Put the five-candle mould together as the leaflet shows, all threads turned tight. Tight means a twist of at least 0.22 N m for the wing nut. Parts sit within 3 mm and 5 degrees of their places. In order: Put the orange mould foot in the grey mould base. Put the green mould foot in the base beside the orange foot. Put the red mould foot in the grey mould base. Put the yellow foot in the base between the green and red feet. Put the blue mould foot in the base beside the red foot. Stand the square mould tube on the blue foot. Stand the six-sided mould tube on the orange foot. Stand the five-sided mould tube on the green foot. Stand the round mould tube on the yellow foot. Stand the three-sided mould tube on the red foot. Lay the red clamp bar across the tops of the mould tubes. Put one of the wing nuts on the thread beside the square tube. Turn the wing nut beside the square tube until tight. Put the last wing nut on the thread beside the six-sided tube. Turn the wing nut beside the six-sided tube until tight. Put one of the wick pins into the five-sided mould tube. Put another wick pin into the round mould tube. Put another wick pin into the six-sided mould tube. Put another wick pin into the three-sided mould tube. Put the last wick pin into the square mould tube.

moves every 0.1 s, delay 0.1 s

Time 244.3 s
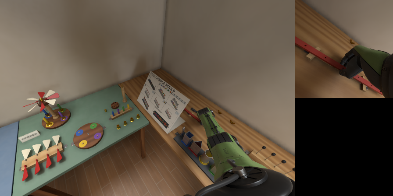C543 R602691383500600500582500557012t515533624i524559626m507560625r490538559e568612301

hold
hold
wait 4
R500498500
R500493500e500493500
R500485500e500485500
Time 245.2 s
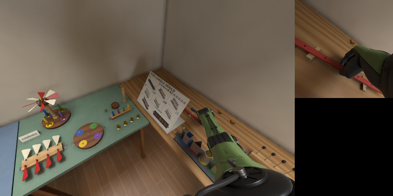C543 R602690382500600500582500557012t515533624i524559626m507560625r490538559e569612301

R499477500e501480499
R499472499e503480496
R500471499e503478496
R500473500e502477498
R500476500e500477500
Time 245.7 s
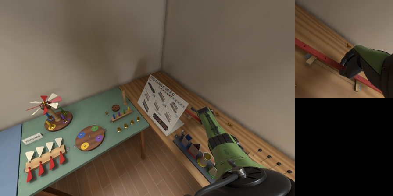C543 R602689383501600500582499557012t515533624i524559626m507560625r490538559e569611300

R500477500e500477500
R500477500e500477500
R499476499e500478499
R499478499e499477501
R500484499e497478503
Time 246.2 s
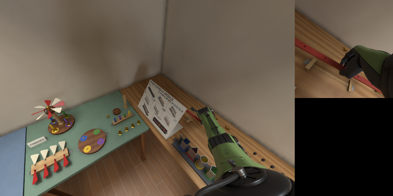C543 R602689383501600500582499557012t515533624i524559626m507560625r490538559e569611300

R500492500e497487503
hold
hold
R500499501
hold
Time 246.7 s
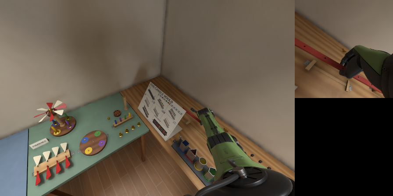C543 R602691382500600500582500557012t515533624i524559626m507560625r490538559e568612301

R500499499
R502499492501501499500
R504500482502502498500
R504501469502502497500
R500500459502502497500
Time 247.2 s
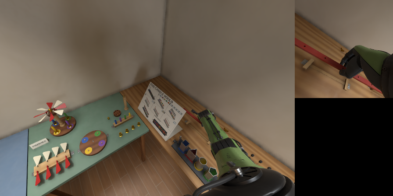C543 R604691376503600502583496555012t515533624i524559626m507560625r490538559e574616291

R493498452502502497500
R487496450
R481496450
R479495451
R478494451
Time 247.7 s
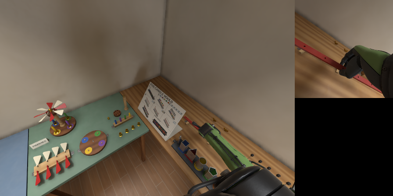C543 R598689351506600504584493554012t515533624i524559626m507560625r490538559e589617266

R478493452499500502500
R477492452499500503500
R476491452498500503500
R478491456498500503500
R481491462498500503500
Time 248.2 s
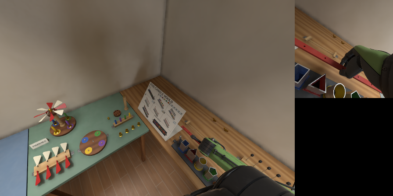C543 R587684326502600502584497554012t515533624i524559626m507560625r490538559e599609251

R485493471
R489495480499500502500
R493498489499500501500
hold
hold
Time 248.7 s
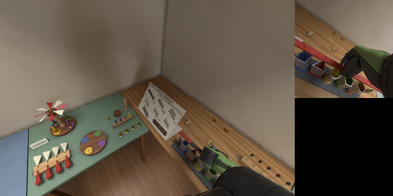C543 R582682317500600501584500554012t515533624i524559626m507560625r490538559e601606246

hold
hold
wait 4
R499501499
R499505499e500506500
R499510500e500511500
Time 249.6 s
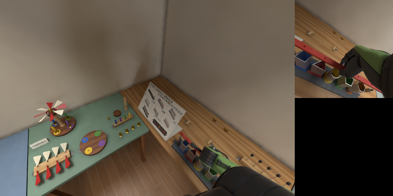C543 R582682317500600500584500554012t515533624i524559626m507560625r490538559e601606246

R499510500e500511500
hold
hold
hold
hold
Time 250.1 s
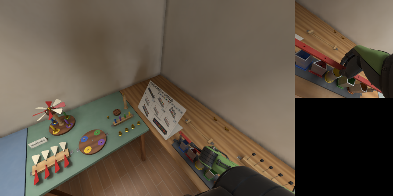C543 R582682317500600500584500554012t515533624i524559626m507560625r490538559e601606246

R500500500
R501500500500501500500
hold
hold
hold
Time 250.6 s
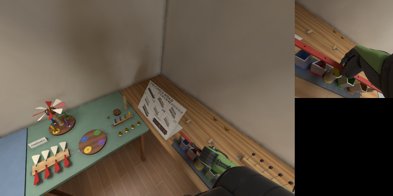C543 R582682317500600500585500553012t515533624i524559626m507560625r490538559e601607246

hold
hold
R499502500
R499509500e500509500
R499516500e500517500
R499520500e501521500
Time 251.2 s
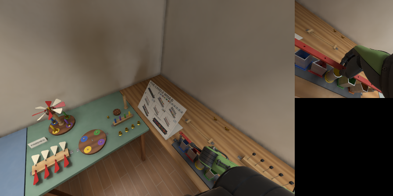C543 R582682317500600500585500553012t515533624i524559626m507560625r490538559e601606246

R500517500e501518500
R500510500e500511500
hold
hold
hold
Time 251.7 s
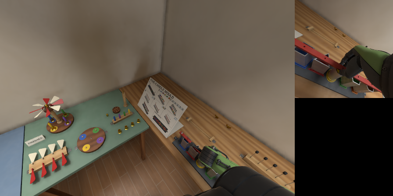C543 R582682317500600500585500553012t515532624i524559626m507560625r490538559e601607246

hold
Rt502519493i498490496m499491496
Rt500505499i500498499m500498499
Rt500499500i500501500m500501500
Rt500498500i500503500m500503500
Rt500497500i500504500m500504500
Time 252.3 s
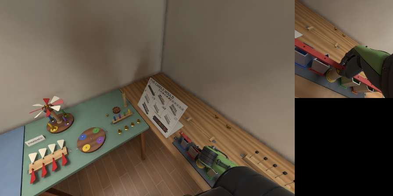C543 R582682317500600500585500553015t515531625i524560625m507561625r490538559e601607246

R500501500t500495500i500507500m500506500r500500501
Rt500494500i500508500m500507501r500501504
Ri500508501m500508502
Rt501493500i500508501r500501504
Ri500508502m500507502r500502504
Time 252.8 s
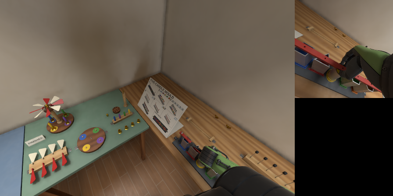C543 R582682317500600501585500553020t515530623i523565624m506566624r490539563e601607246

Rt501492501
hold
Rt500499501i500502501m500499501
Rt500512498i500496499m500493499r500500498
Rt501522494i499491497m499489496r500500497
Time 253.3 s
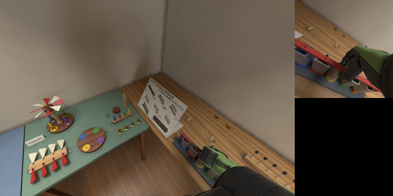C543 R582681317500600501585500553024t515527624i523565625m506567625r490540565e601607246

Rt502522493i499491497m499490496
R501502500t500495501i501504501m500503501r500500502
Rt500489503i501508502m501507503
R502492501500499498500t500487503i501509502m501508503
R501477501501498496500t501490502i501506501m500506502
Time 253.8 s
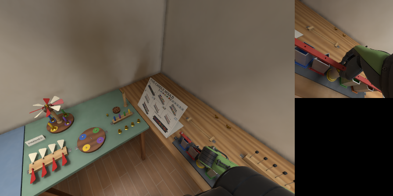C543 R582679317501600501584499554032t515523625i524570626m507570626r490540566e601606246

R503474508502498495500t501496500i500502500m500502500
R506481517503499495500t500502499m500499499
R511491531504500496500i500498499
R517497542504501496500i500499500
R520501548504502496500
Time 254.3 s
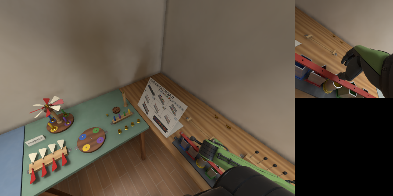C543 R587673329509599506583490554031t515523624i524569625m507570625r490540566e603604254

R521502549503502497500t500501500
R521502549503501498500
R522502548503501498500
R520503545502501499500
R518503541501501500500
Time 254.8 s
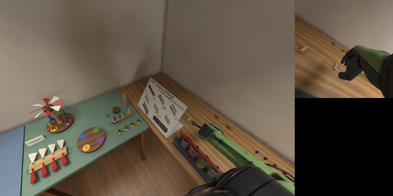C543 R598675355512599509584485551030t515524624i524570626m507570625r490540566e594611267

R513502533
R509501524501500501500
R505500513
hold
hold
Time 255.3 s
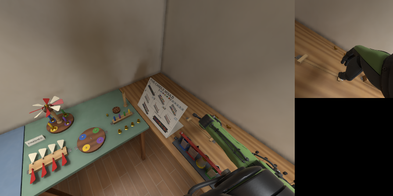C543 R601676364511599510585486551030t515524624i524570626m507570625r490540566e589614275

hold
hold
R501500500
R501499500
hold
R500499500
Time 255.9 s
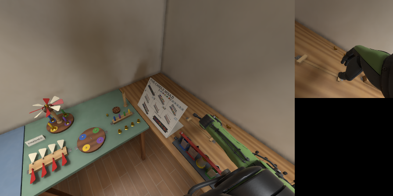C543 R602675364511599510585485551030t515524624i524570626m507570625r490540566e590613275

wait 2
B501500499
B508500494
B519500485
B532499473
R499502503500501500500 B543498462
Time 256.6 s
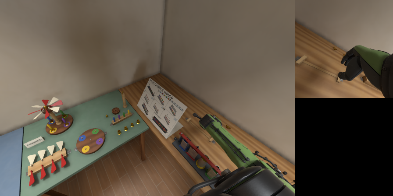C543 R601675365511599511585485551030t515524624i524570626m507570625r490540566e589614276

R500502502 B553498455
R501501501 B560497451
B565497447
B568496444
B569496445
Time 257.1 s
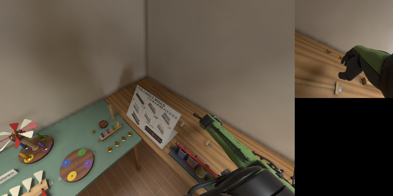C543 R602675364511599511585485550030t515524624i524570626m507570625r490540566e590613277

B566496447
B562497452
B555497457
B546498463
B536499472
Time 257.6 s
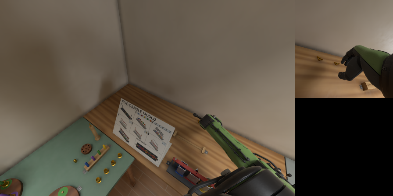C543 R602676364511599510585485550030t515524624i524570626m507570625r490540566e590613275

B524499483
R499498499 B512499491
hold
hold
hold
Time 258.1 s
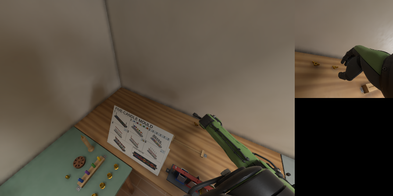C543 R602675364511599510585485550030t515524624i524570626m507570625r490540566e590613275

R500500500
hold
hold
hold
R503501511500500501500 B500500500
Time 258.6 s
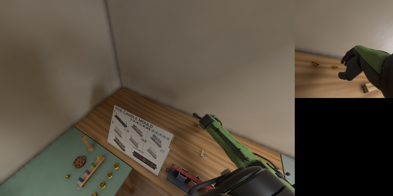C543 R602675364511599511585485550030t515524624i524570626m507570625r490540566e590613275

R506504526500500502500
R505508540499500504500
R502511545499499505500
R497512544499497506500
R492512538499496507500
